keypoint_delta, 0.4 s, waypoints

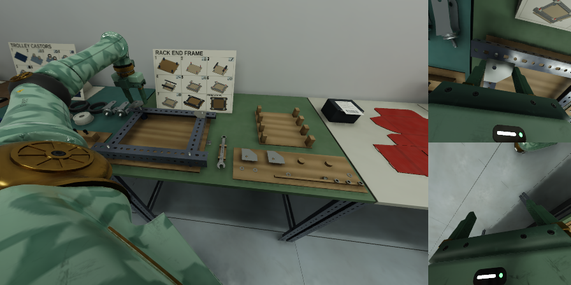R 487 239 -225, 1 100 0, -74 1 67, 110. L -349 336 593, 0 100 1, 99 1 -11, 57. Base. Head 42 46. Camera 447, 0 72 70, 100 0 0

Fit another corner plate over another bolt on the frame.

R500500500 L501526513496501501505501500 B500500500 E499500
